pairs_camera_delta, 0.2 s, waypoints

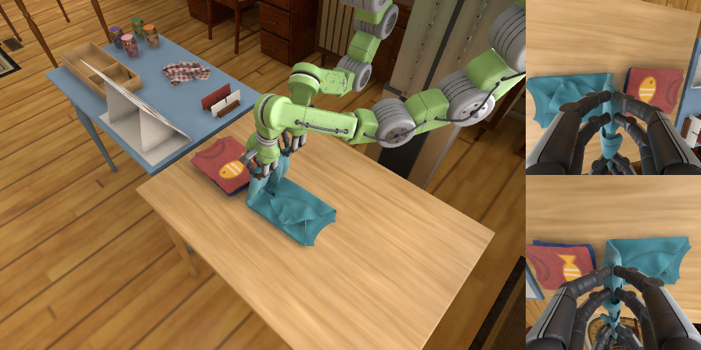R 73 -83 1069, -14 65 75, 71 59 -38, 0, tips 18 -9 147, 18 7 147, -18 7 147, -18 -9 147. L -15 -18 1009, -16 52 84, -71 -65 27, 0, tips 18 6 147, 18 -10 147, -18 -9 147, -18 8 147. Base. Camera 972, -4 -63 -78

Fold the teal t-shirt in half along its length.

R: position x=+31 y=+35 z=-4 rotation rx=-0.5 ry=-0.2 rz=+0.2 grip=-1 thumb thumb_x=+0 thumb_y=+30 thumb_z=-18 index index_x=+0 index_y=-41 index_z=-30 middle middle_x=+0 middle_y=-39 middle_z=-29 ring ring_x=+0 ring_y=+41 ring_z=-29 | L: position x=+31 y=+35 z=-4 rotation rx=-1.4 ry=-1.4 rz=+1.7 thumb thumb_x=+0 thumb_y=-30 thumb_z=-20 index index_x=+0 index_y=+41 index_z=-28 middle middle_x=+0 middle_y=+40 middle_z=-27 ring ring_x=+0 ring_y=-38 ring_z=-27 | base forward=+0 left=+0 turn_left=+0.0
